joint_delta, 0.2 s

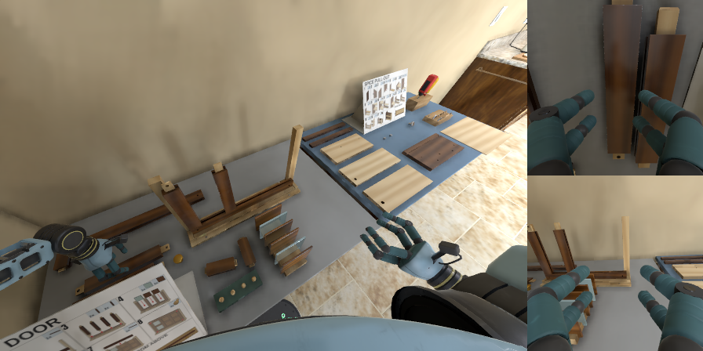R joints -44 119 -56 130 -102 -94 -107, 271 -340 1020, 89 44 -10, 44 -90 -7, 60, tips 19 -38 131, 19 38 131, -19 38 131, -19 -38 131. L joints 29 82 -64 97 77 -57 38, 360 454 816, 0 -1 -100, -94 -35 1, 52, tips 19 36 131, 19 -33 131, -19 -32 131, -19 32 130. Torso joints 771. Base. Camera 127 -12 1467, 63 -10 -77, -16 -99 0

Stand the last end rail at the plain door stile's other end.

R500499499500499499499501t500499501i500500500m500501500r500499500 L492471494465487515492497t500503500i500494500m500494500r500507500 B500500500
